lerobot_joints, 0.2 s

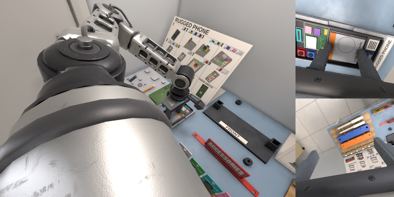R joints 1 130 43 98 -38 115 -143, 273 -297 521, 0 0 -100, 0 100 0, 110. L joints 76 78 -107 124 68 -66 153, 305 320 32, 0 0 -100, -98 -21 0, 52. Torso joints 417. Base. Head 66 49. Camera 71 71 507, 26 60 -76, 92 -40 0
{"right_j1.pos": 0.6, "right_j2.pos": 130.4, "right_j3.pos": 42.6, "right_j4.pos": 98.5, "right_j5.pos": -37.6, "right_j6.pos": 114.9, "right_j7.pos": -143.0, "right_grip.pos": 100, "left_j1.pos": 75.5, "left_j2.pos": 78.1, "left_j3.pos": -107.5, "left_j4.pos": 123.8, "left_j5.pos": 68.5, "left_j6.pos": -66.0, "left_j7.pos": 153.0, "left_grip.pos": 48, "t1.pos": 416.7, "forward.pos": 0.0, "left.pos": 0.0, "turn_left.pos": 0.0, "pan.pos": 66.4, "tilt.pos": 49.1}

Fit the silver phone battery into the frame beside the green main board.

{"right_j1.pos": 0.6, "right_j2.pos": 130.4, "right_j3.pos": 42.6, "right_j4.pos": 98.4, "right_j5.pos": -37.6, "right_j6.pos": 115.0, "right_j7.pos": -143.0, "right_grip.pos": 100, "left_j1.pos": 76.2, "left_j2.pos": 78.9, "left_j3.pos": -106.8, "left_j4.pos": 124.9, "left_j5.pos": 69.0, "left_j6.pos": -67.2, "left_j7.pos": 152.9, "left_grip.pos": 48, "t1.pos": 416.6, "forward.pos": 0.0, "left.pos": 0.0, "turn_left.pos": 0.0, "pan.pos": 66.2, "tilt.pos": 49.1}
